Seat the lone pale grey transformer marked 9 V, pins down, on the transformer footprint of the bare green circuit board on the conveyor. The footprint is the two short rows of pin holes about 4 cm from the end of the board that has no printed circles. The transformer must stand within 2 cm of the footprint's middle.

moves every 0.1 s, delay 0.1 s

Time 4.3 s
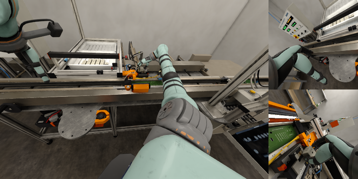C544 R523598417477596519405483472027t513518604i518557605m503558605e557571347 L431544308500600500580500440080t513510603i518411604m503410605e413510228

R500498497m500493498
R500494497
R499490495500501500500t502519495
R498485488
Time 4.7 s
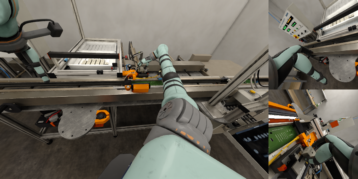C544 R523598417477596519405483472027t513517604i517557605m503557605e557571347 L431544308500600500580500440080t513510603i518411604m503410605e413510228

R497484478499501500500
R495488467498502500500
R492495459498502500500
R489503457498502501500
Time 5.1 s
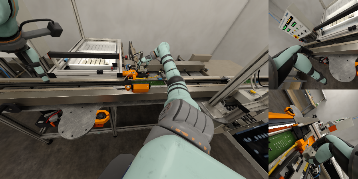C544 R522593409479596519405483475027t513517604i517557606m503557605e566576341 L431544307500600500580500440080t513510603i518411604m503410605e413510227

R487510460498502501500e514527479
R484520471498501501500
R483529483497501501500
R487530491498502500500
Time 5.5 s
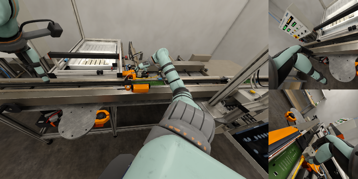C544 R516598393479596518404483479027t513517604i517557606m503557605e573588333 L431544308500600500580500440080t513510603i518411604m503410605e413510228

R493527496499501500500t500519495
R497519498499501500500
R499511498
R500505498
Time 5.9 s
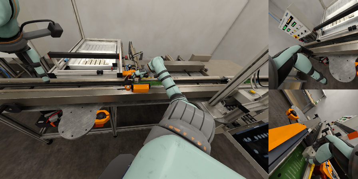C544 R512610391479597516403482481027t513517604i517557606m503557605e571595329 L431544308500600500580500440080t513510603i518411604m503410605e413510228

R500502498
hold
R500498499
hold
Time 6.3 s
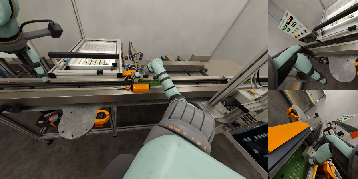C544 R512613391479597515403482482027t512518604i517557606m503557605e570596328 L431544308500600500580500440080t513510603i518411604m503410605e413510228

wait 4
R500498499
hold
hold
hold
R501501499499500502500
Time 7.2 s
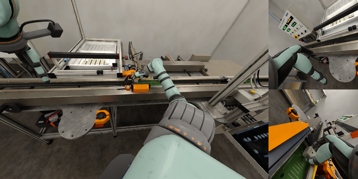C544 R512613391480597515403482482027t512518604i517557606m503557605e570596328 L431544308500600500580500440080t513510603i518411604m503410605e413510228

R501504499498500503500
R501504499498500502500
R501503499
R500503499
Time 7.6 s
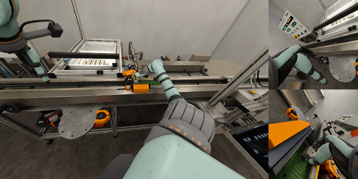C544 R512614391477596513404479482027t512518604i517557606m503557605e570597328 L431544308500600500580500440080t513510603i518411604m503410605e413510228

R500502498
R500501498
R501501498
hold
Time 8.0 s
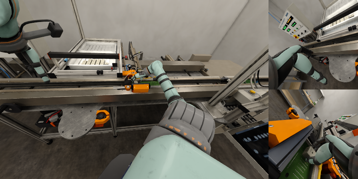C544 R512616391477596513404479482027t512518604i517557606m503557605e569598328 L431544308500600500580500440080t513510603i518411604m503410605e413510228

hold
R500499499t503518496
hold
Rt502514497i500490497m500495498
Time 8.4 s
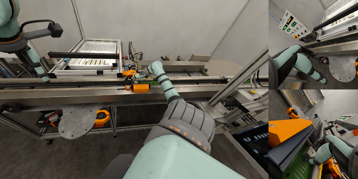C544 R512617392477596513404479482027t512518604i517557606m503557605e569598328 L431544308500600500580500440080t513510603i518411604m503410605e413510228

Rt500505499i500497499m500498499
R500498499t499500500i500501500m500501500
R500497499t500499500i500501500m500501500
Rt500498500i500502500m500502500
R500496498t500498500i500502500m500502500
R500494498t500495500i500507500m500506500
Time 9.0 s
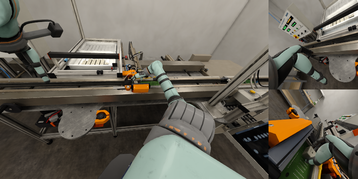C544 R512616392477596513404479482032t512515604i517559606m503559605e569598328 L431544308500600500580500440080t513510603i518411604m503410605e413510228

R501489498t501497500i500506500
R501484498t501499500i500504500e500496504
R502475497t501501500
R503465495
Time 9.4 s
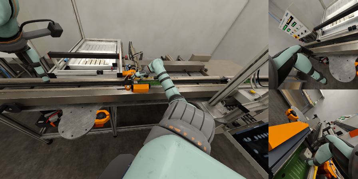C544 R512611391477596513404479482040t512512604i517565606m503565605e570596329 L431544308500600500580500440080t513510603i518411604m503410605e413510228

R505457491
R507455489
R507460489
R505470491
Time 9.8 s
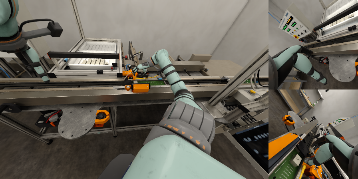C544 R514596388477596513404480482040t513513604i517565606m503565605e576588331 L431544308500600500580500440080t513510603i518411604m503410605e413510228

R503483494
hold
R500498499
hold
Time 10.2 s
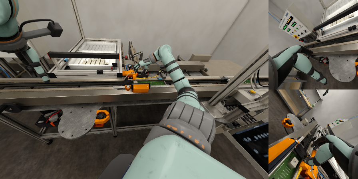C544 R516588386477596513404479482039t513513604i517565606m503565605e579583331 L431544308500600500580500440080t513510603i518411604m503410605e413510228

hold
hold
hold
hold
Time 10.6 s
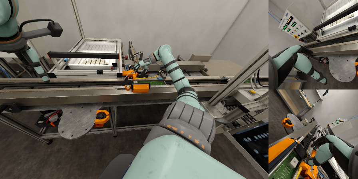C544 R516588386477596513404479482039t513513604i517565606m503565605e579583331 L431544308500600500580500440080t513510603i518411604m503410605e413510228

hold
hold
hold
hold
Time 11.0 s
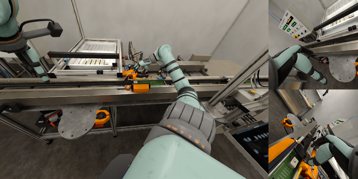C544 R516588386477596513404479482039t513513604i517565606m503565605e579583331 L431544308500600500580500440080t513510603i518411604m503410605e413510228

done
